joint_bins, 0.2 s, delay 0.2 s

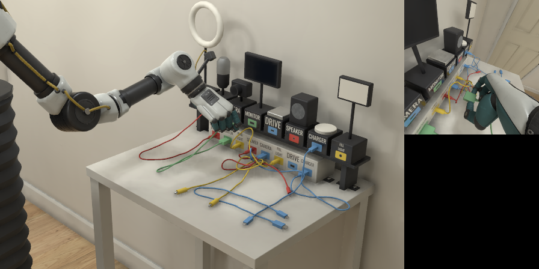R joints 27 20 71 -21 -81 101, 535 -508 108, 37 -7 -93, -17 -99 1, 6, tips 18 32 107, 18 61 108, 6 45 63, -10 42 56, -22 42 51. Torso joints 422. Base. Camera -818 -1370 809, 75 52 -41, 58 -82 1

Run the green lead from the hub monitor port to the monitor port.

142 126 101 122 148 134 0 128 128 128 128 128 128 128 128 128 128 128 128 128 128 128 128 128 128 128
